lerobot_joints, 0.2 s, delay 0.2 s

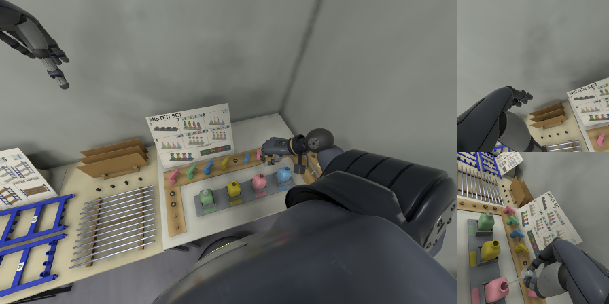R joints -34 26 33 134 61 -75 -33, 311 -339 273, 5 2 -100, 86 50 5, 1, tips 15 35 125, 16 56 126, 6 45 63, -10 43 56, -22 42 51. L joints 101 27 -70 89 67 -97 56, 602 96 636, 0 0 -100, -100 0 0, 96, tips 15 12 123, 21 -106 124, 4 -106 125, -13 -107 122, -28 -104 102. Torso joints 931. Base. Head -31 56. Camera 111 -37 830, 48 -29 -83, -52 -85 0
{"right_j1.pos": -33.8, "right_j2.pos": 25.7, "right_j3.pos": 32.8, "right_j4.pos": 133.6, "right_j5.pos": 60.7, "right_j6.pos": -74.5, "right_j7.pos": -33.0, "right_grip.pos": 1, "right_thumb_x.pos": 15.0, "right_thumb_y.pos": 35.1, "right_thumb_z.pos": 124.6, "right_index_x.pos": 16.0, "right_index_y.pos": 56.4, "right_index_z.pos": 125.8, "right_middle_x.pos": 6.3, "right_middle_y.pos": 45.1, "right_middle_z.pos": 63.0, "right_ring_x.pos": -10.0, "right_ring_y.pos": 43.4, "right_ring_z.pos": 55.7, "right_little_x.pos": -21.9, "right_little_y.pos": 42.1, "right_little_z.pos": 50.5, "left_j1.pos": 101.0, "left_j2.pos": 26.9, "left_j3.pos": -69.7, "left_j4.pos": 88.9, "left_j5.pos": 66.7, "left_j6.pos": -96.8, "left_j7.pos": 56.5, "left_grip.pos": 100, "left_thumb_x.pos": 15.1, "left_thumb_y.pos": 12.0, "left_thumb_z.pos": 123.1, "left_index_x.pos": 21.1, "left_index_y.pos": -105.7, "left_index_z.pos": 124.2, "left_middle_x.pos": 4.0, "left_middle_y.pos": -106.2, "left_middle_z.pos": 125.3, "left_ring_x.pos": -12.5, "left_ring_y.pos": -106.9, "left_ring_z.pos": 121.5, "left_little_x.pos": -28.1, "left_little_y.pos": -104.4, "left_little_z.pos": 102.2, "t1.pos": 931.1, "forward.pos": 0.0, "left.pos": 0.0, "turn_left.pos": 0.0, "pan.pos": -31.4, "tilt.pos": 56.1}

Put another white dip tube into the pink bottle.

{"right_j1.pos": -34.1, "right_j2.pos": 24.9, "right_j3.pos": 31.8, "right_j4.pos": 132.1, "right_j5.pos": 60.2, "right_j6.pos": -72.9, "right_j7.pos": -34.6, "right_grip.pos": 0, "right_thumb_x.pos": 16.8, "right_thumb_y.pos": 46.7, "right_thumb_z.pos": 121.2, "right_index_x.pos": 17.9, "right_index_y.pos": 44.9, "right_index_z.pos": 121.7, "right_middle_x.pos": 6.3, "right_middle_y.pos": 45.0, "right_middle_z.pos": 62.8, "right_ring_x.pos": -10.1, "right_ring_y.pos": 43.6, "right_ring_z.pos": 55.6, "right_little_x.pos": -21.6, "right_little_y.pos": 42.1, "right_little_z.pos": 50.5, "left_j1.pos": 101.0, "left_j2.pos": 26.9, "left_j3.pos": -69.7, "left_j4.pos": 88.9, "left_j5.pos": 66.7, "left_j6.pos": -96.8, "left_j7.pos": 56.5, "left_grip.pos": 100, "left_thumb_x.pos": 15.1, "left_thumb_y.pos": 12.0, "left_thumb_z.pos": 123.1, "left_index_x.pos": 21.1, "left_index_y.pos": -105.7, "left_index_z.pos": 124.2, "left_middle_x.pos": 4.0, "left_middle_y.pos": -106.2, "left_middle_z.pos": 125.3, "left_ring_x.pos": -12.5, "left_ring_y.pos": -106.9, "left_ring_z.pos": 121.5, "left_little_x.pos": -28.1, "left_little_y.pos": -104.4, "left_little_z.pos": 102.2, "t1.pos": 931.1, "forward.pos": 0.0, "left.pos": 0.0, "turn_left.pos": 0.0, "pan.pos": -31.3, "tilt.pos": 56.1}
